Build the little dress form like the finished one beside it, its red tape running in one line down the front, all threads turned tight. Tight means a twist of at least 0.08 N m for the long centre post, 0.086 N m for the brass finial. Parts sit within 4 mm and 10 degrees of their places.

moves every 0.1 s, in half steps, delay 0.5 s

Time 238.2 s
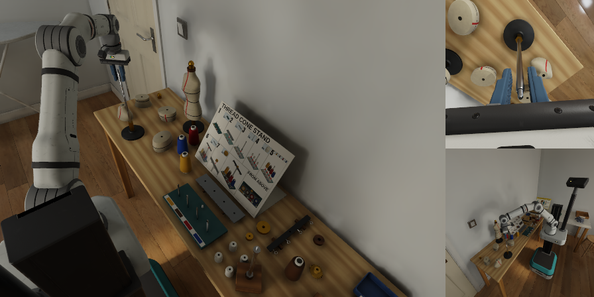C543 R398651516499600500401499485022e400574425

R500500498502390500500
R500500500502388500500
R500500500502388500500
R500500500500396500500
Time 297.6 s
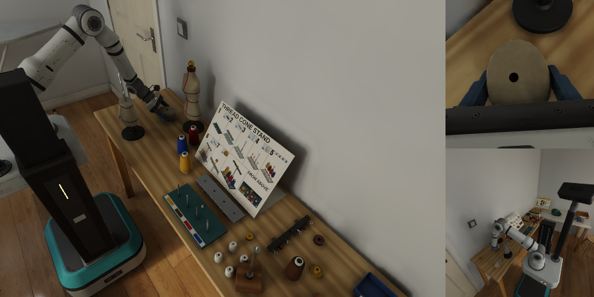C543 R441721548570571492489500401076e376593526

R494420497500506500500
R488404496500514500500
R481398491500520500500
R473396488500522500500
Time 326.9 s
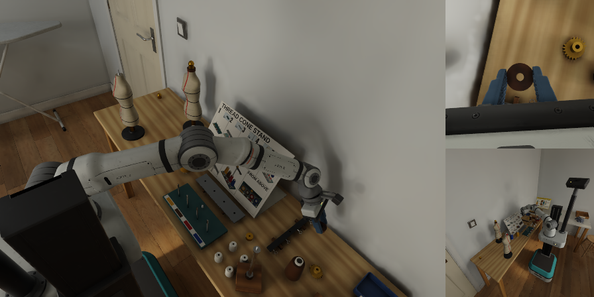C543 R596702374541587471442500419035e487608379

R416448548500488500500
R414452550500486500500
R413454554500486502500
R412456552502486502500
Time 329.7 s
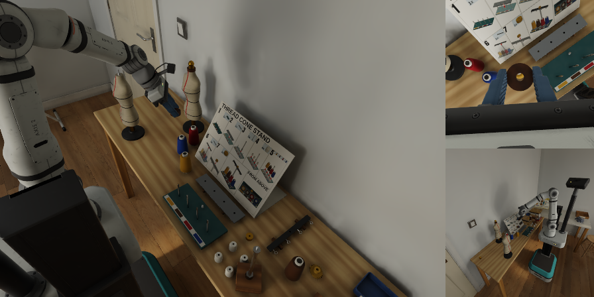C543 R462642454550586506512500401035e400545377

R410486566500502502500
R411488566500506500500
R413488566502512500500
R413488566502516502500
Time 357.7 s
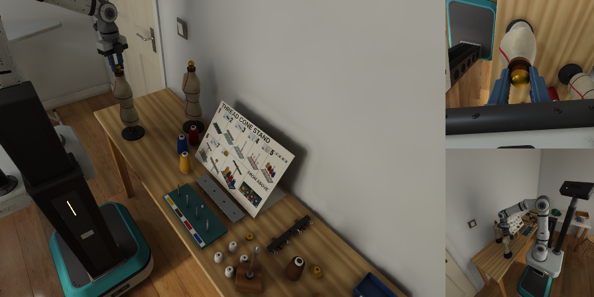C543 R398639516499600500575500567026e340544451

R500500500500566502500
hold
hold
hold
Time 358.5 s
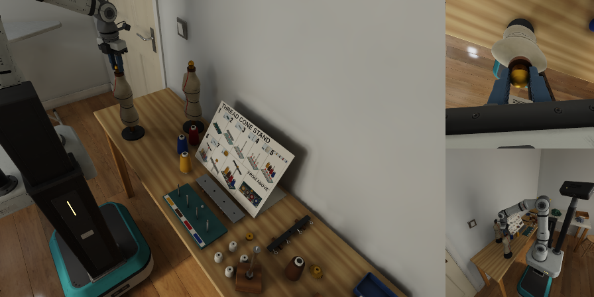C543 R398639516500600500588500453026e340544451

hold
hold
R500498500500476500500
R500498500500432500500
R500500500500400500500
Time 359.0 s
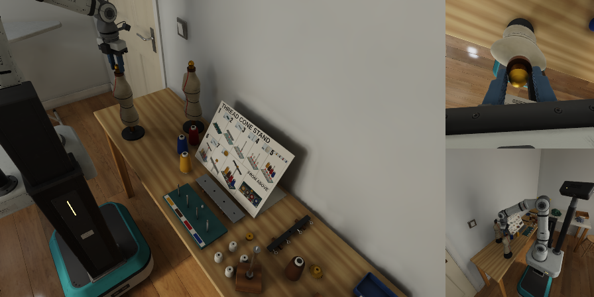C543 R398639515500600500588500452035e340544451

R500500500502390500500
R500500500502388500500
R500500500500388500500
R500500500500388498500
R500500502500388498500
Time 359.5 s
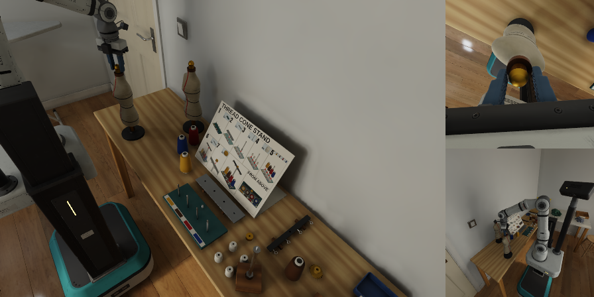C543 R398639515500600500599500484035e340544451

R500500500500388500500
R500500500500388500500
R500500500502388500500
R500498500502388500500
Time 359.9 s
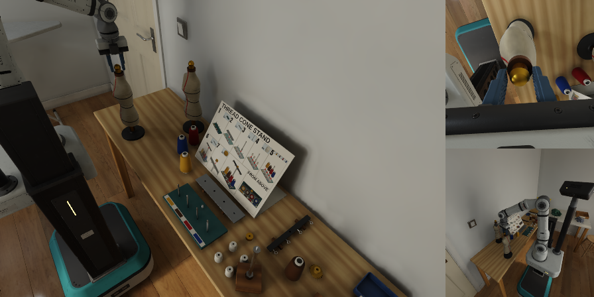C543 R398639515499600500579501562035e340544451

R500498500500390498500
R500500500500390498500
R500500500500388500500
R500500500500388500500
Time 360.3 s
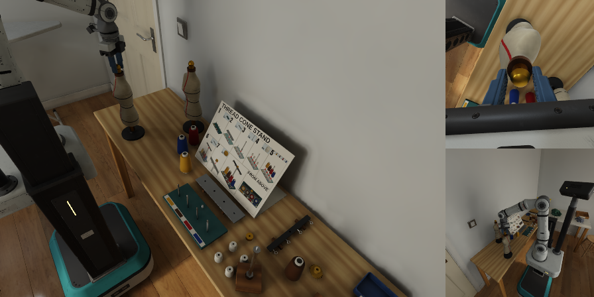C543 R398639516499600500507500600035e340544451

R500500500500388500500
R500500500500388498500
R500500500502388498500
R500500500502388500500
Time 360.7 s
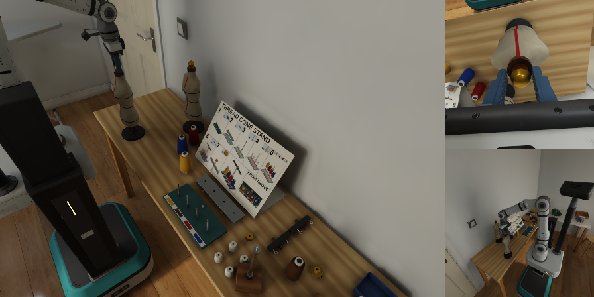C543 R398639515499600500431500573035e340544451

R500500500500388500500
R500500500500388498500
R500500500500388498500
R500500500500390500500
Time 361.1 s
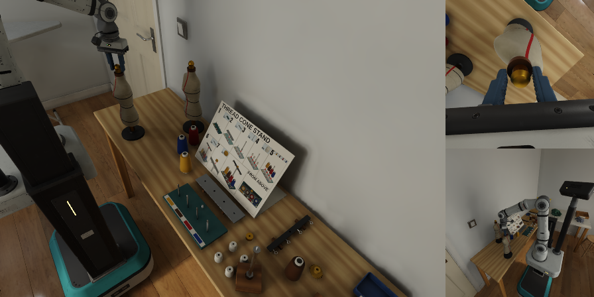C543 R398639515500600500400500497035e340544451

R500500500500390500500
R500500500502388500500
R500498500502388498500
R500498500502388498500
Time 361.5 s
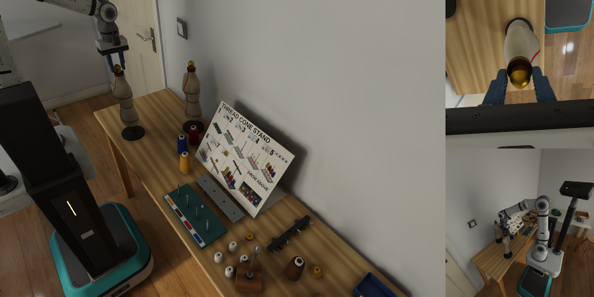C543 R398639515499600500435500424035e340544451

R500500500500412500500
R500500500500458500500
hold
hold
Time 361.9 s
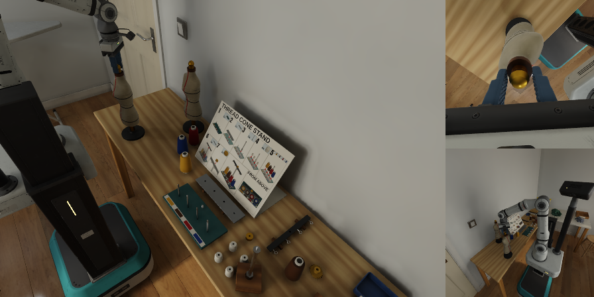C543 R398639515499600500512500401035e340544451

R500500500500500500481
hold
hold
hold
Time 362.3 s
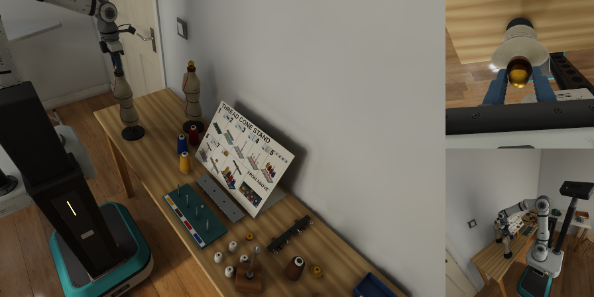C543 R398639516499600500558500419035e340544451

hold
hold
R500500498500526500500
R500500498500570500500
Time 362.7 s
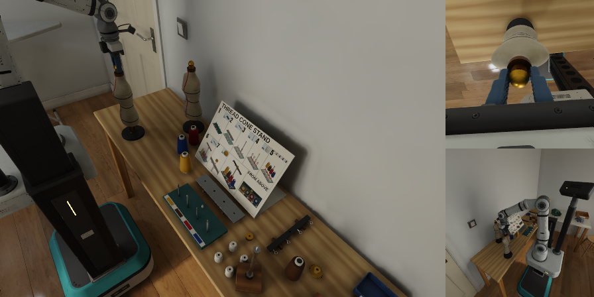C543 R398639516499600500558501419027e340544451

R500500498500600502500
R500500498500610502500
R502500498498612502500
R500500498498612500500
R500500498498612500500
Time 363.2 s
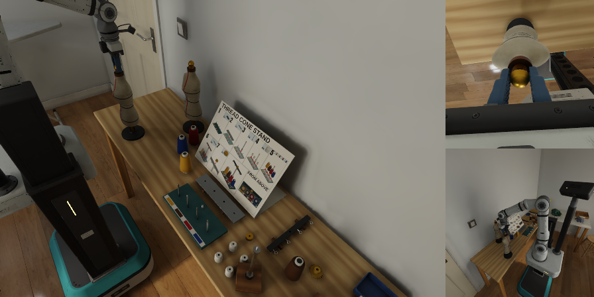C543 R398639516499600500546500411026e340544451

R500500498498612502500
R500500498498612502500
R500500498498612502500
R500500498500612502500
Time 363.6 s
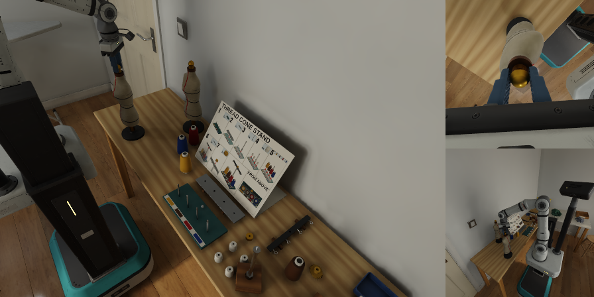C543 R398639516499600500467500406026e340544451

R502500498500612502500
R502500498500612502500
R500500500500612502500
R500500500500612502500
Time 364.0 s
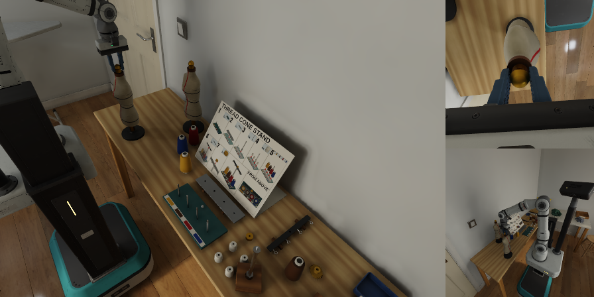C543 R398639516500600500408500461026e340544451

R500500500500612502500
R502500498500612502500
R502500498500612502500
R502500500500612502500
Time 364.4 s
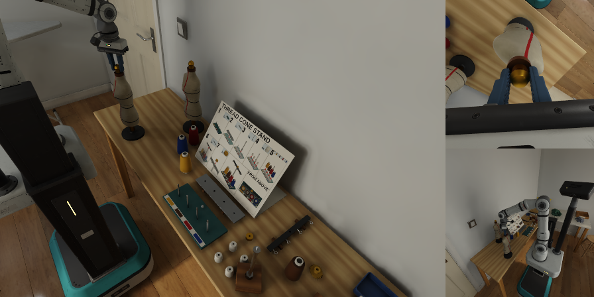C543 R398639515500600500409500542026e340544451

R500500500500612502500
R500500498500612500500
R502500498500612500500
R502500498500612500500
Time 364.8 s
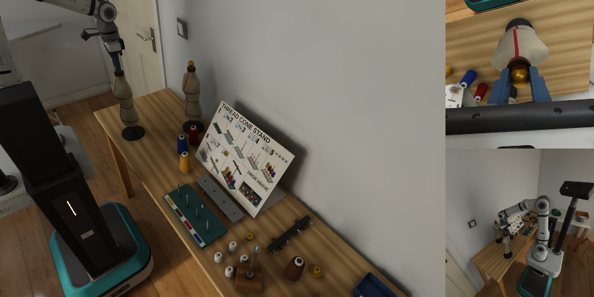C543 R398639515500600500470500595026e340544451

R502500498500612502500
R500500498500610502500
R500500498498610502500
R500500500498612502500
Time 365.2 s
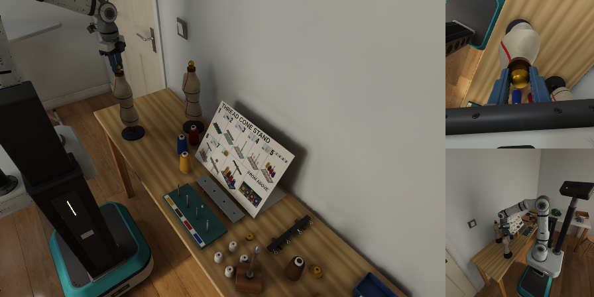C543 R398639516499600500550500586026e340544451

R500500500498612502500
R500500498500588502510
R500500498500542502509
R500500498500510500500
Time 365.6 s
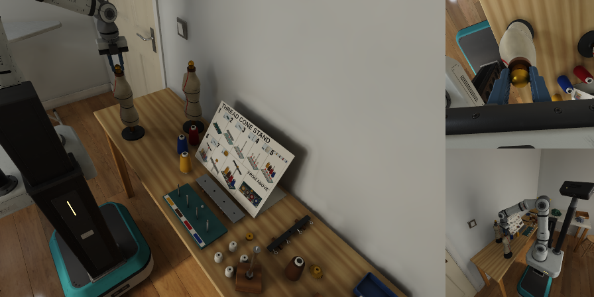C543 R398639516499600501598500521026e340544451

hold
R500500500500500500500
hold
hold
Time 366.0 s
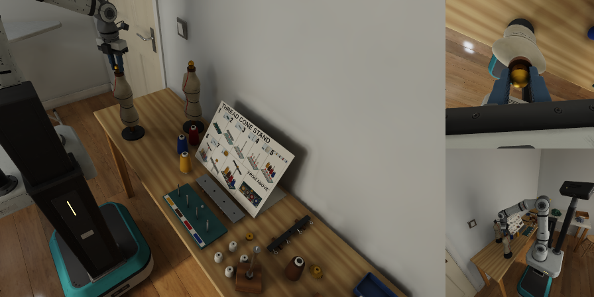C543 R398639516499600500588501453026e340544451

hold
R500500500500454500500
R500500500500410500500
R500498500500392500500
R500498502502390500500
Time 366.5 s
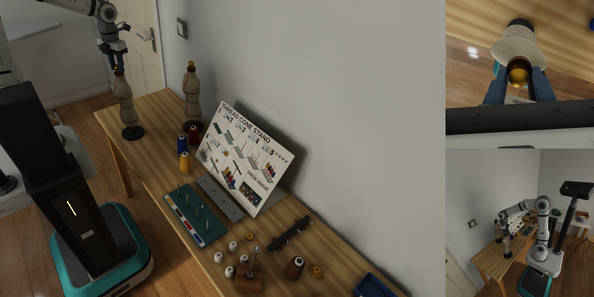C543 R398639515500600500588500452035e340544451

R500500502502390500500
R500500500500390498500
R500500500500390498500
R500500500500392500500
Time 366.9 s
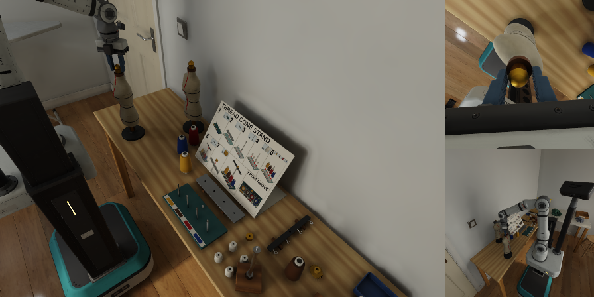C543 R398639515499600500600501503035e340544451

R500500500500392500500
R500500500502390500500
R500500500502390500500
R500500500500390498500
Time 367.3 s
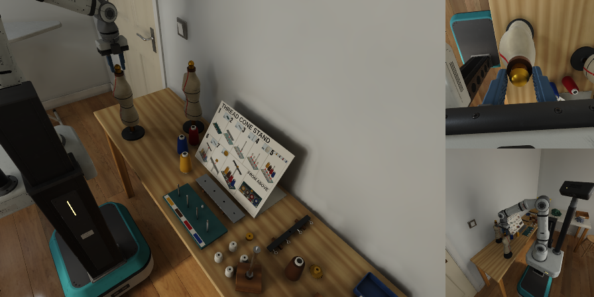C543 R398639516500600500566500575035e340544451

R500500500500390498500
R500500500500390500500
R500498500500392500500
R500500500500392500500
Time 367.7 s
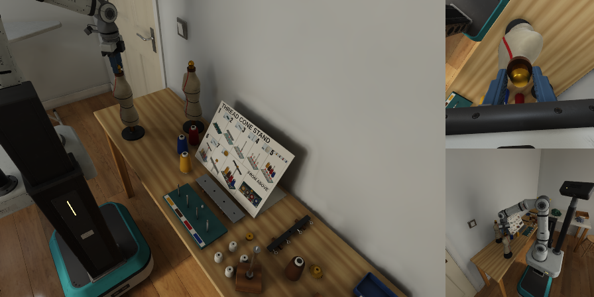C543 R398639515499600500491500600035e340544451

R500500500500390498500
R500500500502390498500
R500500500502390500500
R500500500500390500500
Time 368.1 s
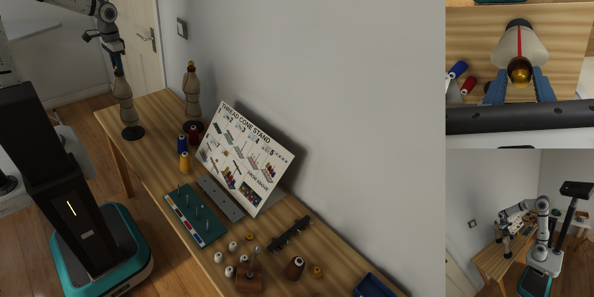C543 R398639516499600500421499561035e341544452

R500500500500390498500
R500500500500390498500
R500498500500392498500
R500498500500392500500
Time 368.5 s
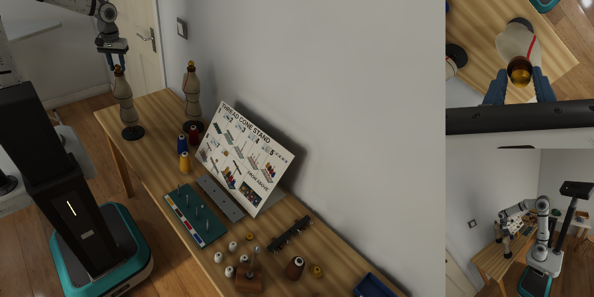C543 R398639515499600500401499484035e340544451

R500500500502390500500
R500500500502390500500
R500500500500390498500
R500500500500398498500
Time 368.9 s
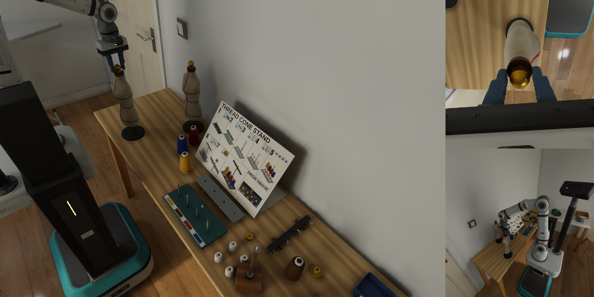C543 R398639516500600500444500417035e340544451

R500500500500436500500
hold
R500500500500496500500
R500500500500500500481
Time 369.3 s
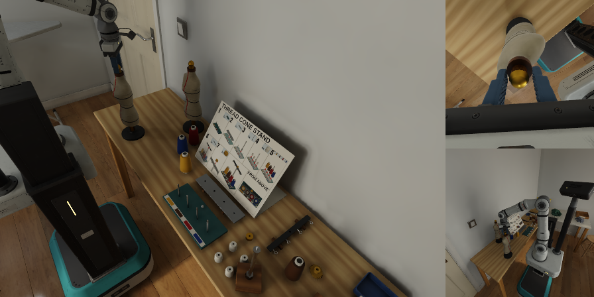C543 R398639516499600500522500402035e340544451

hold
hold
hold
hold
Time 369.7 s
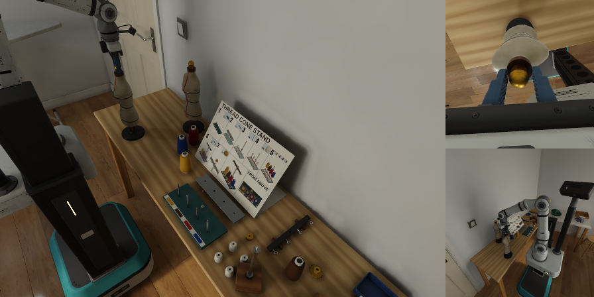C543 R398639516499600500549500413035e341544452

hold
R500500498500508500500
R500500498500546500500
R500500498500586500500
R500500498500604500500
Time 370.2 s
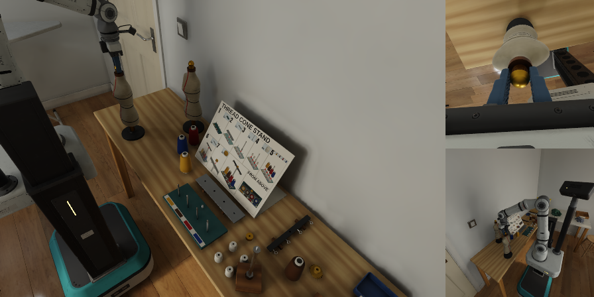C543 R398639516499600500549500413026e341545452

R500500498500610502500
R500500500500610502500
R500500500498610502500
R500500500498610500500
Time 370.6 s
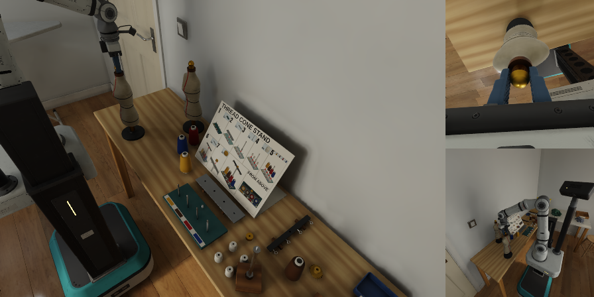C543 R398639516499600500528500404026e340544451

R500500500498608502500
R500500500500608502500
R500500500500610502500
R502500500498610502500
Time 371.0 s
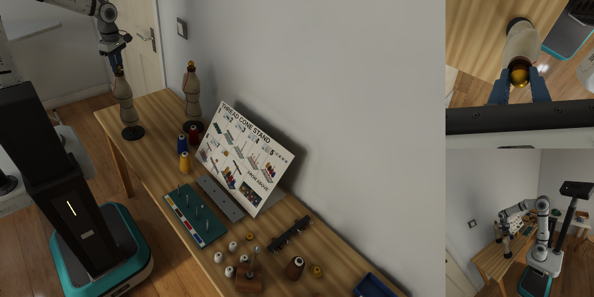C543 R398639516499600500449500414026e340544451

R502500500498610502500
R502500500500610502500
R500500500500610502500
R500500500500610502500
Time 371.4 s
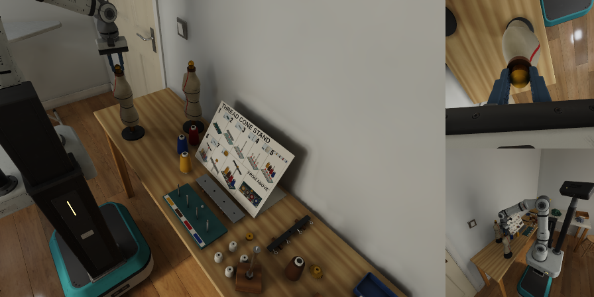C543 R398639516500600500403500478026e340544451

R502500500500610502500
R502500500500610500500
R502500500500610500500
R502500500500610500500
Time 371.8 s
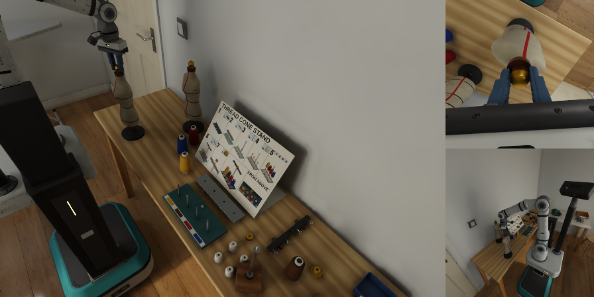C543 R398639515500600500417500556026e340544451

R502500498500610500500
R502500498500608500500
R502500498500608502500
R502500498500610502500
